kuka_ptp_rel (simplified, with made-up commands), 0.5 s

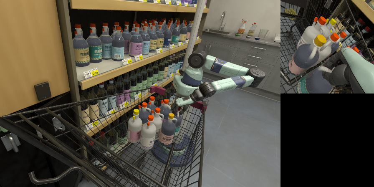R joints -57 96 -77 128 79 44 35, 340 -181 706, -1 -12 -99, -10 -99 12, 2, tips 16 41 124, 21 53 125, 4 64 124, -13 68 121, -28 55 109. Camera 1114 -529 1311, -85 10 -51, 6 99 9

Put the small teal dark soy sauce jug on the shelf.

PTP_REL {A1 -1.36, A2 -3.98, A3 -10.02, A4 2.74, A5 -7.78, A6 4.91, A7 -2.72}
GRIP(0.0)
SET_thumb({thumb_x 0.6, thumb_y 6.1, thumb_z -3.8})
SET_index({index_x -0.4, index_y -3.1, index_z -2.0})
SET_middle({middle_x 0.0, middle_y -1.0, middle_z -0.2})
SET_ring({ring_x 0.3, ring_y -1.5, ring_z 0.5})
SET_little({little_x 1.2, little_y 0.3, little_z -0.8})
